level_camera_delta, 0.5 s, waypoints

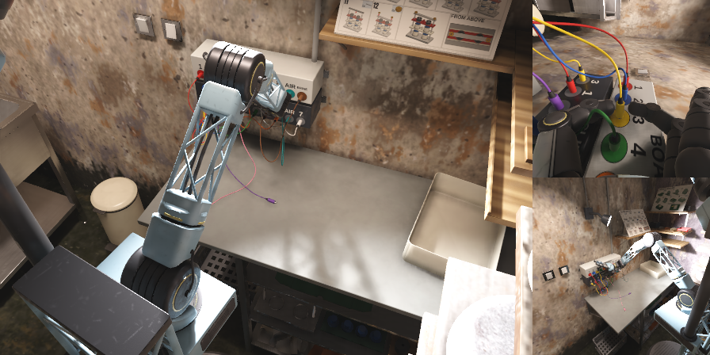R -190 886 1353, -76 12 64, -13 -99 4, 20, tips 0 -23 158, 30 120 161, 0 21 160, -30 118 162. Base. Camera 1239, -1 72 70, 100 2 0

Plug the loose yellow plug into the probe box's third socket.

R500500501500500500502t500497500i500505495m500500500r500506495 B500500500
